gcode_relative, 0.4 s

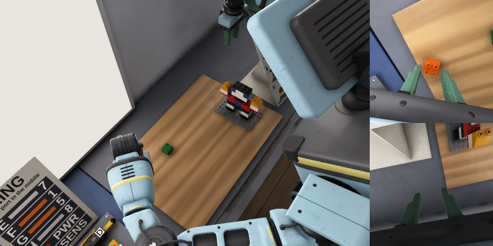R 603 -259 936, 0 0 -100, 2 100 0, 41. L 576 323 778, 0 0 -100, -58 -81 0, 41. Base. Camera 153 535 1741, 37 -41 -83, -79 -61 -6

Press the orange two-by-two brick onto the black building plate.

T2 G91 G1 X0.1 Y-0.2 Z-11.6 A0.0 B0.0 C0.5 S40.8
